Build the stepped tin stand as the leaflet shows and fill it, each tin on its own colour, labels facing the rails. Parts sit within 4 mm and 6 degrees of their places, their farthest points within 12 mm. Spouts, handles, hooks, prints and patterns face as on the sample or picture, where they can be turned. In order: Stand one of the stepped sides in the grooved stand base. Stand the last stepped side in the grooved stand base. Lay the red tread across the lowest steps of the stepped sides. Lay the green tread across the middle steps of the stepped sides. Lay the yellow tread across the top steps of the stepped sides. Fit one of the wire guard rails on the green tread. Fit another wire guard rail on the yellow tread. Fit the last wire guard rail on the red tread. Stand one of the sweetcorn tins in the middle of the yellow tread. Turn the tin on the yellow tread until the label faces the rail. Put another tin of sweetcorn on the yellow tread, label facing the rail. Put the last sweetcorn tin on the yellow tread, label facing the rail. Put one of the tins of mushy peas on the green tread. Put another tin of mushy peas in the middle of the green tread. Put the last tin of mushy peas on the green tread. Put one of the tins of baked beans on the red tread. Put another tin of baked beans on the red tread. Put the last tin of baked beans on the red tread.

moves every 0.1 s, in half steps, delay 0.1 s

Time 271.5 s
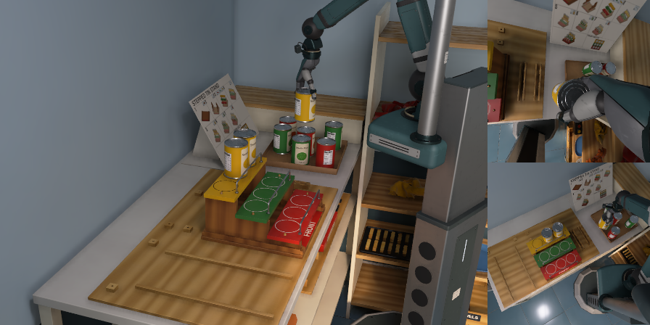C524 R557658745532579448459561568083t517534626i524631610m504634617e621553714

R439458412
R441458413500496500500
R441458413500496500500
R439458412
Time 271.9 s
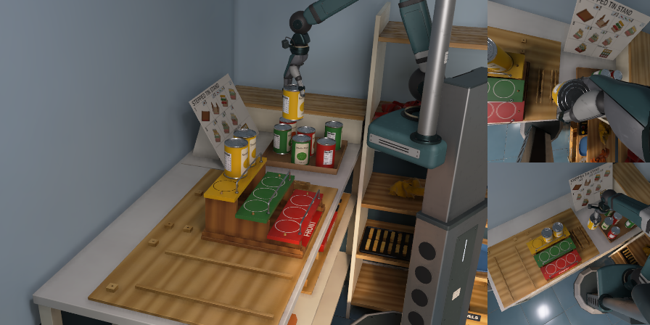C524 R545650726534579449457561567083t517534626i524631610m504634617e619553709

R440458410501498503500
R440458410501496503500
R441458413500496500500
R439456412500496500500
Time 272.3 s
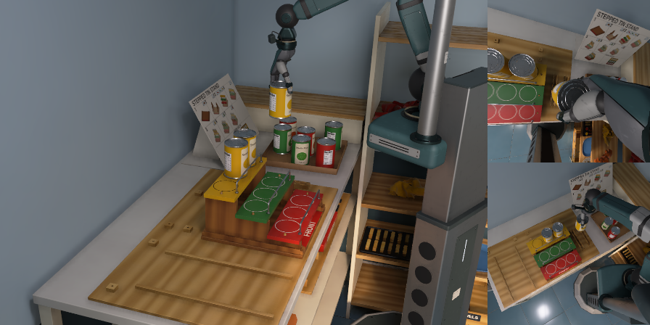C524 R533641707535580451455560566083t517534626i524631610m504634617e613554704

R441458413499496502500
R441458413499496502500
R441458413499496502500
R442458411500496500500
